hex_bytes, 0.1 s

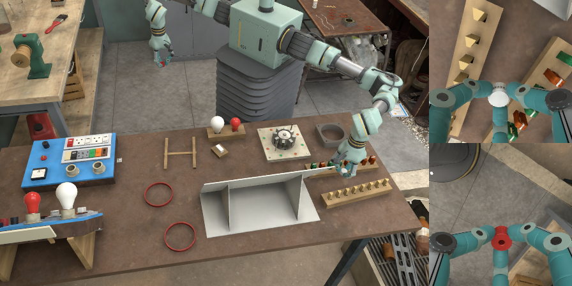R -237 904 1352, 0 100 -1, -99 0 -15, 17, tips 0 -15 146, 14 9 146, -14 9 146. L 490 995 791, 0 100 -1, -92 0 39, 19, tips 0 16 146, 16 -9 146, -16 -9 146. Base. Camera 1903, 0 73 68, 100 -1 0

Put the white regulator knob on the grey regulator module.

803802802800800800FD28008008008008008008008008008229427AD8097F892FF7F800800800800800800800800800800800800
